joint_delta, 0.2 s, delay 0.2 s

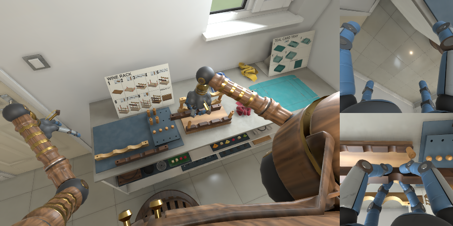R joints 74 55 -98 116 55 -99 -1, 553 -329 181, 0 0 -100, 73 68 0, 31, tips 0 -26 178, 24 -1 178, -2 24 177, -25 1 178. L joints 17 22 8 91 -3 -113 64, 638 479 125, 0 0 -100, 0 -100 0, 195, tips 0 110 179, 110 0 179, 0 -110 179, -110 0 179. Torso joints 550. Base. Head -18 56. Camera 105 -22 942, 53 -17 -83, -30 -95 0

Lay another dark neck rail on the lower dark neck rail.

R601529488507523518419485t500507497i488508494m508490495r511491495 L500500500499499501500500 B500500500
